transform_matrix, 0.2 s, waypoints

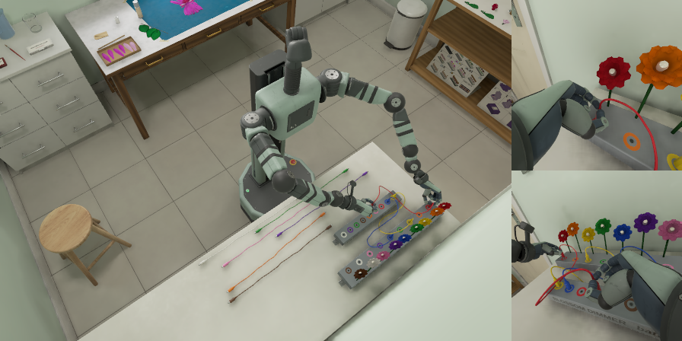R 582 82 105, 0 86 -51, 100 0 2, 0, tips 14 30 91, 16 45 92, 6 37 57, -9 35 50. L 731 307 67, 61 -48 -63, -63 -77 -2, 0, tips 15 -30 91, 16 -45 92, 6 -37 56, -9 -35 49. Base. Camera 859 -705 1570, -43 27 -86, 57 82 -3
right matrix: -0.015 1.000 0.004 0.582 0.506 0.004 0.863 0.082 0.863 0.015 -0.506 0.105; gripper: 0.000; thumb: 0.014 0.030 0.091; index: 0.016 0.045 0.092; middle: 0.006 0.037 0.057; ring: -0.009 0.035 0.050
left matrix: 0.477 -0.632 0.611 0.731 -0.409 -0.775 -0.482 0.307 0.778 -0.020 -0.628 0.067; gripper: 0.000; thumb: 0.015 -0.030 0.091; index: 0.016 -0.045 0.092; middle: 0.006 -0.037 0.056; ring: -0.009 -0.035 0.049
base: 0.000 0.000 0.000

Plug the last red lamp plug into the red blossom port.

right matrix: -0.012 1.000 0.003 0.582 0.502 0.004 0.865 0.083 0.865 0.011 -0.502 0.105; thumb: 0.015 0.034 0.089; index: 0.017 0.041 0.090; ring: -0.009 0.035 0.051
left matrix: 0.474 -0.634 0.611 0.727 -0.400 -0.774 -0.491 0.306 0.784 -0.011 -0.620 0.065; gripper: 0.001; thumb: 0.015 -0.034 0.089; index: 0.017 -0.041 0.090; ring: -0.008 -0.036 0.049
